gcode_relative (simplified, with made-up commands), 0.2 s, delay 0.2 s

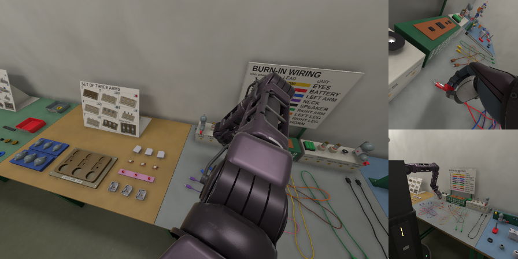R 126 -544 81, 9 -8 -99, -97 -24 -7, 7, tips 12 29 104, 20 48 105, 5 49 105, -8 33 51, -18 33 46. Base. Head -60 46. Camera 90 -74 710, 35 -60 -72, -87 -50 0

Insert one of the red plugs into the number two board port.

G91 G1 X-39.7 Y4.3 Z-11.6 A2.6 B-6.4 C-2.0 S0.0
M100 (ring) 0.1 0.8 -1.6
M100 (little) -0.4 1.1 -1.2
